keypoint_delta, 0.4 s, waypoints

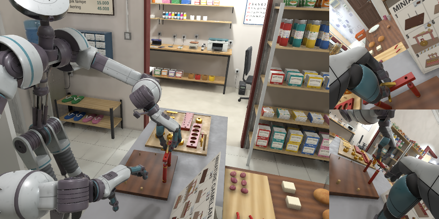R -107 625 670, 33 87 36, 58 -49 66, 119, tips 21 -14 152, 30 130 154, 6 130 154. L 38 590 912, 5 100 -1, -99 5 16, 3, tips 21 -46 153, 34 -69 155, 9 -70 155. Base. Camera 1620, 1 41 91, 100 -4 0

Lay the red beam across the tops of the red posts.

R500500500t500500500i500500500m500500500 L495504502511500498502500499t502486495i499506498m500507497 B500500500
